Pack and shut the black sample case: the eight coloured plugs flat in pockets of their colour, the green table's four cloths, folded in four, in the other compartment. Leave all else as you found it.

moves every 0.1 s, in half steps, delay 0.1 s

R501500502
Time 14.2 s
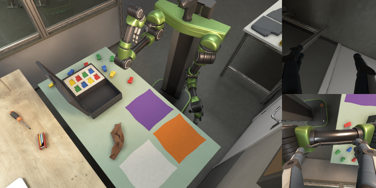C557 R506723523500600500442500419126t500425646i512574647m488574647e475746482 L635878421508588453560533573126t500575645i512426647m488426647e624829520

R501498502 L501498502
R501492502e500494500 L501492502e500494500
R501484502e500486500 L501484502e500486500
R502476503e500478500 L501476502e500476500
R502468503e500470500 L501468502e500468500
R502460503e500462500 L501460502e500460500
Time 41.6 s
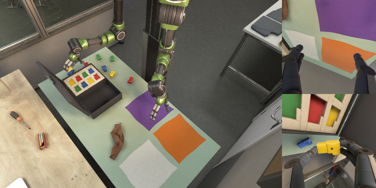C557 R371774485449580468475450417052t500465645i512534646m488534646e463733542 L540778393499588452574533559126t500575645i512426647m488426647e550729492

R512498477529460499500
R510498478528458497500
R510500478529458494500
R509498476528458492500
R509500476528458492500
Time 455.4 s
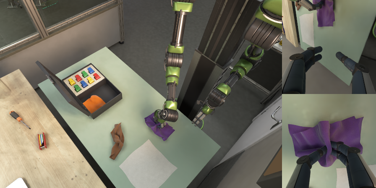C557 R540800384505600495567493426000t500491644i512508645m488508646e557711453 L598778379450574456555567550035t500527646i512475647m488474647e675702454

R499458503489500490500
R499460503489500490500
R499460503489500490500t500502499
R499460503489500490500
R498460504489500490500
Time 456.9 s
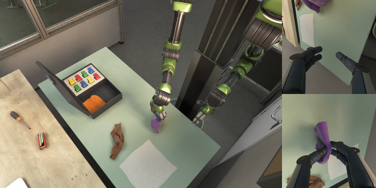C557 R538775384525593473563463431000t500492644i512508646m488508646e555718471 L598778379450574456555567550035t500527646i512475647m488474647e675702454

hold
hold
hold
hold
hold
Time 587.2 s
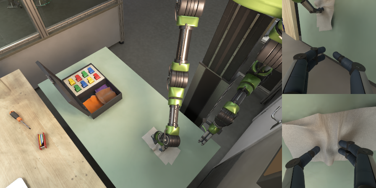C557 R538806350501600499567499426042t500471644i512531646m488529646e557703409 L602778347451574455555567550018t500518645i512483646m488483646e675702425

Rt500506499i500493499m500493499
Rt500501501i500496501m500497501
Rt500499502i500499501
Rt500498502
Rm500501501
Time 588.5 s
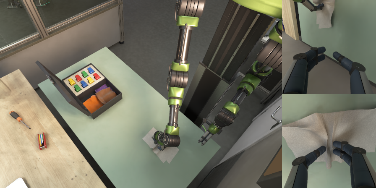C557 R537806350501600499567499426013t500486643i512517645m488515645e557703410 L602778347451574455555567550018t500518645i512483646m488483646e675702425

hold
R499498503t500502500i500497500
Rt500501501m500498500
Rt500500501i500499500m500499500
Rt500499501i500501501m500500501
R499500503t500498501m500501501
Rt500497501i500502501
Rt500497502i500502501m500502501
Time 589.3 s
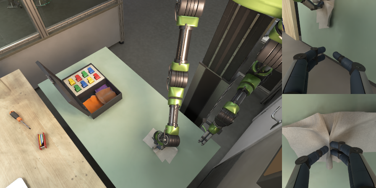C557 R537806350501600499567499426004t500490643i512512645m488510645e557703410 L602778347451574455555567550018t500518645i512483646m488483646e675702425

Rt500497502
Ri500502501m500502501
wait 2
Rt500501500i500499500m500499500
Rt500502499i500498499m500498499
Rt500502499
Ri500498500m500498500
hold
Rt500501500
Ri500499500
Rm500499500
R499498503t500502500i500499500
R499492503
R499486503499500498500
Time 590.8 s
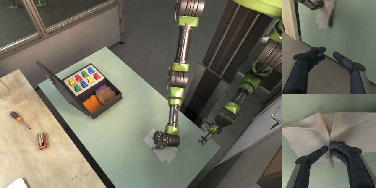C557 R537806350501600499567499426003t500490644i512511646m488510646e557703410 L602778347451574455555567550018t500518645i512483646m488483646e675702425

R499474503495500496500i500498500m500498500
R500466504494500494500t500502500
R500460504491500494500
R500458504490500492500i500498499m500498499
R500458504490500492500t500502499m500497499
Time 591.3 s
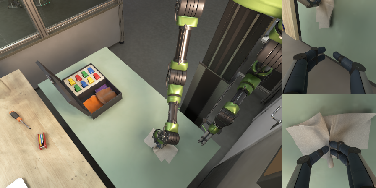C557 R537801350504600496567494426000t500492644i512510646m488509646e557708417 L602778347451574455555567550018t500518645i512483646m488483646e675702425

R499458503489500490500
R499458503489500490500
R499460503489500490500i500498500
R499464503490500492500
R499472503493500492500
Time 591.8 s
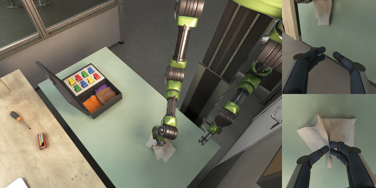C557 R537792351511599489566484427000t500492644i512509646m488508646e557713426 L602778347451574455555567550018t500518645i512483646m488483646e675702425

R499482503495500496500
hold
R501496502
hold
hold
R501490502498500497500
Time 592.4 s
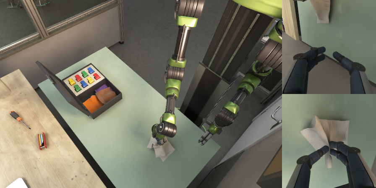C557 R537790351513598486566481427000t500492644i512509646m488508646e557714429 L602778347451574455555567550018t500518645i512483646m488483646e675702425

R499480503495500496500
R499464503490500492500
R498454504487500489500
R499446505486500488500
R500442504486500488500
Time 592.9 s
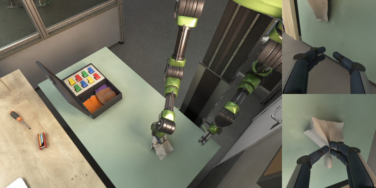C557 R537783351518596480565473429000t500492644i512509646m488508646e557715433 L602778347451574455555567550018t500518645i512483646m488483646e675702425

R500442504487500487500
R499444503486500485500
R499452503487500487500
R499462503489500490500
R499476503
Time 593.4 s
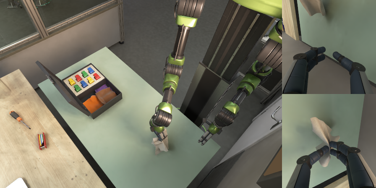C557 R537773351526592472562462432000t500492644i512509646m488508646e556717437 L602778347451574455555567550018t500518645i512483646m488483646e675702425

hold
hold
R501498502
hold
hold
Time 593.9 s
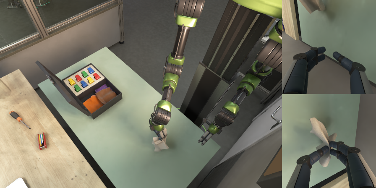C557 R537771351528591470561459432000t500492644i512509646m488508646e556717438 L602778347451574455555567550018t500518645i512483646m488483646e675702425

R501498502
hold
hold
hold
hold
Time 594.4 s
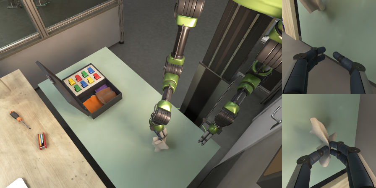C557 R537771351528591470561459432000t500492644i512509646m488508646e556717438 L602778347451574455555567550018t500518645i512483646m488483646e675702425

hold
hold
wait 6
B500499500
B502491500
B506478500
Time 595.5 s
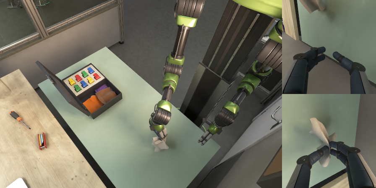C557 R537771351527591470561459432000t500492644i512509646m488508646e556717438 L602778347450574455555567550018t500518645i512483646m488483646e675702425

B511463501
B514452501
B516444501
B516440500
B516442500
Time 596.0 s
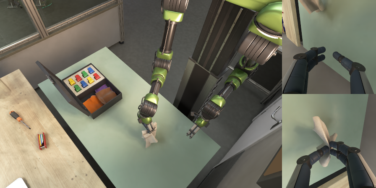C557 R514771365528591470561459432000t500492644i512509646m488508646e533717453 L579778361451574455555567550018t500518645i512483646m488483646e654702439

B514448500
B512459501
B508472501
B504487500
hold
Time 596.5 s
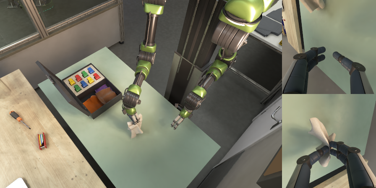C557 R497771376528591470561459433000t500492644i512509646m488508646e517717462 L562778372451574455555567550018t500518645i512483646m488483646e636702450

hold
hold
hold
hold
hold
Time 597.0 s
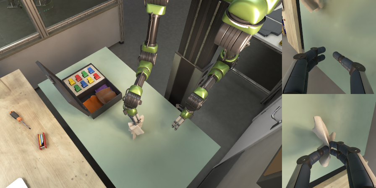C557 R499771375527591470562460432000t500492644i512509646m488508646e517717463 L564778371450574455555567550018t500518645i512483646m488483646e636702450

hold
hold
hold
hold
hold
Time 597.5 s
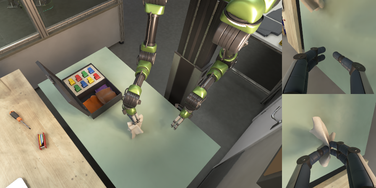C557 R498771375528591470562459432000t500492644i512509646m488508646e517717463 L563778371451574455555567550018t500518645i512483646m488483646e636702450

hold
hold
hold
hold
hold
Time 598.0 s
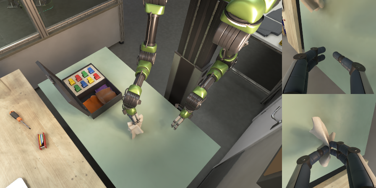C557 R498771375528591470562459432000t500492644i512509646m488508646e517717463 L563778371451574455555567550018t500518645i512483646m488483646e636702450

hold
hold
R487498506
R472498508
R450496509497500499500
R434494514
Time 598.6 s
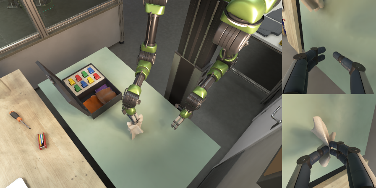C557 R496771376528591470562459432000t500492644i512509646m488508646e516717463 L563778371451574455555567550018t500518645i512483646m488483646e636702450

R423494516496500498500
R420494518
R419496521496500498500
R421496524
R423498530497500499500
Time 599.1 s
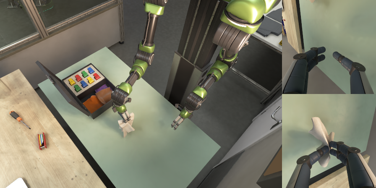C557 R482770378529590468561457433000t500492644i512509646m488508646e512716463 L563778371451574455555567550018t500518645i512483646m488483646e636702450

R425498534497500499500
R425498538496500498500
R427498542496500498500
R428498543496500498500
R429500545496500498500
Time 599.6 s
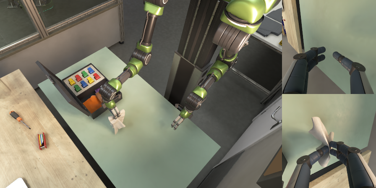C557 R466770385531589466560454435000t500492644i512509646m488508646e507716464 L563778371451574455555567550018t500518645i512483646m488483646e636702450

R430502547495500496500
R430502547
R431504549496500498500
R431504549496500498500
R434506549495502496500
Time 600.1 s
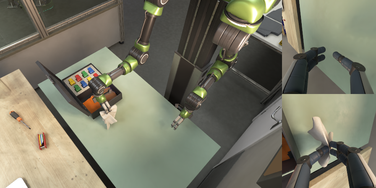C557 R451770394533587464559451436000t500492644i512509646m488508646e502716466 L563778371451574455555567550018t500518645i512483646m488483646e636702450

R435508551494502494500
R437512554491500494500
R441516557490500492500
R443520560490500492500
R446522561490500492500
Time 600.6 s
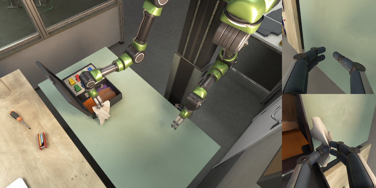C557 R437773405537583459556444439000t500492644i512509646m488508646e495714469 L563778371451574455555567550018t500518645i512483646m488483646e636702450

R447526560490500492500
R449526559490500492500
R457524549491500494500
R468520540494500494500
R482512525
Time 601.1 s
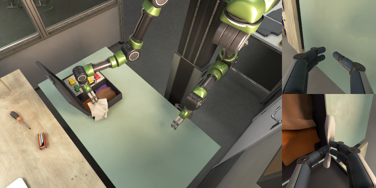C557 R427778417542578454553437443000t500492644i512509646m488508646e488712471 L563778371451574455555567550018t500518645i512483646m488483646e636702450

hold
hold
hold
hold
hold
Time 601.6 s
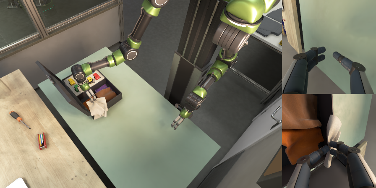C557 R425779419543577453552436443000t500492644i512509646m488508646e487712471 L563778371451574455555567550018t500518645i512483646m488483646e636702450

hold
hold
R501498502
hold
hold
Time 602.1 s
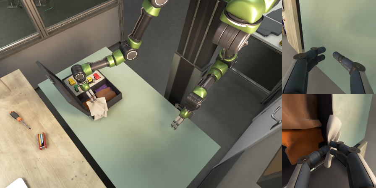C557 R425779419543577453552436443000t500492644i512509646m488508646e487712471 L563778371451574455555567550018t500518645i512483646m488483646e636702450

hold
hold
hold
hold
hold
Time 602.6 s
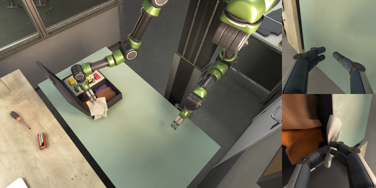C557 R425779419543577453552436443000t500492644i512509646m488508646e487712471 L563778371451574455555567550018t500518645i512483646m488483646e636702450

hold
R500502507
R495506515
R489510528
R482512536
R478514541
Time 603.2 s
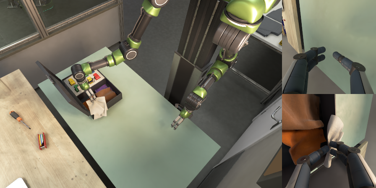C557 R424780421543577453552436443000t500492644i512509646m488508646e486712472 L563778371451574455555567550018t500518645i512483646m488483646e636702450

R476516542
R475514543501500502500
R474512542503500505500
R471512541507500508500
R473512540510500508500
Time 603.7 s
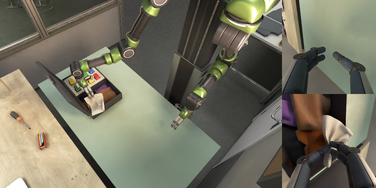C557 R418784430542578453553437443000t500492644i512509646m488508646e483710474 L563778372451574455555567550018t500518645i512483646m488483646e636702450

R470512539513500513500
R471512536517500516500
R475512529519500519500
R483510522518500517500
hold
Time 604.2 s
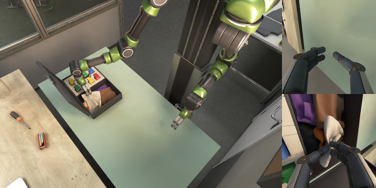C557 R412787437535586462558448437000t500492644i512509646m488508646e482710475 L563778372451574455555567550018t500518645i512483646m488483646e636702450

R496502505507500508500
R501500502504500502500
hold
hold
hold
hold
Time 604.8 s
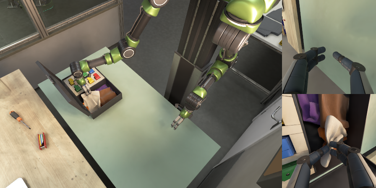C557 R411788438531588466560453435000t500492644i512509646m488508646e483710474 L563778372451574455555567550018t500518645i512483646m488483646e636702450

R503496501
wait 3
R503502501502500503500
R503506501507500508500
R504512500515500514500
R505514497521500520500
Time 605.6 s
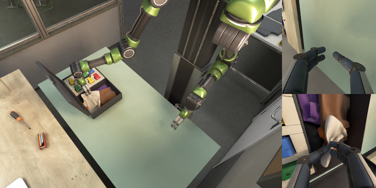C557 R411788438530589467561455434000t500492644i512509646m488508646e484711474 L563778372451574455555567550018t500518645i512483646m488483646e636702450

R505518497523500523500
R504518495524500525500
R507518496524500525500
R508518493526500524500
R509518495526500524500
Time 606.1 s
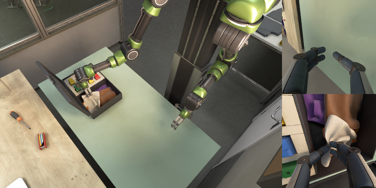C557 R411792438517597482566475429000t500492644i512509646m488508646e489713472 L563778371451574455555567550018t500518645i512483646m488483646e636702450

R509518495525500522500
R509514495521500520500
R506510494517500516500
R505506497509500511500
hold
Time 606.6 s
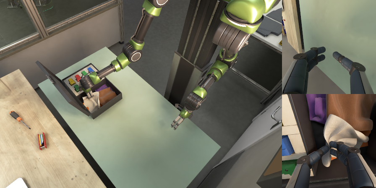C557 R412795437502600498568497426000t500492644i512509646m488508646e493713469 L563778371451574455555567550018t500518645i512483646m488483646e636702450

hold
R501498502
hold
hold
R501500502509500506500t500501500m500499500
R499500503515500514500t500498501i500502500m500502500
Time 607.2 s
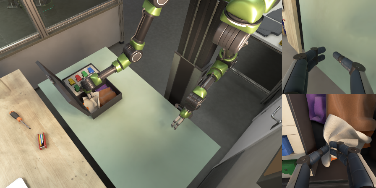C557 R412796437499600500568501426000t500492644i512509646m488508646e493714469 L563778371451574455555567550018t500518645i512483646m488483646e636702450

R499502503524500521500t500491502i500508501m500508501
R499502503527500526500t500490502i500509501m500510501
R499498503525500522500t500492501
R499492503519500519500
R500486504513500513500
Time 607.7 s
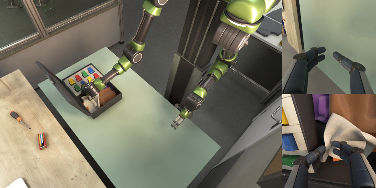C557 R411796438486598515566521428018t500482646i512517647m488517647e494713466 L563778371451574455555567550018t500518645i512483646m488483646e636702450

R499482505508500509500
R498476508506500506500
R496472509505500504500
R495462510
R494452509
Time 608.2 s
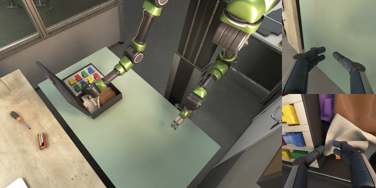C557 R410792439480596521565529429020t500481646i512518647m488518647e495714466 L563778371451574455555567550018t500518645i512483646m488483646e636702450

R492446510499500498500
R493446511494500494500
R493454511490500492500
R495462510489500490500
R497476507
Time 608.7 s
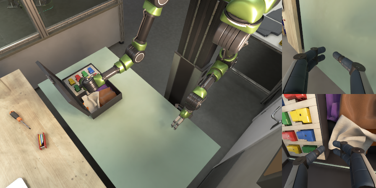C557 R409782441483597518566525429020t500481646i512518647m488518647e497715469 L563778371451574455555567550018t500518645i512483646m488483646e636702450

R499488503495500496500
hold
hold
hold
R505500497496506500500
R508502490488512500500
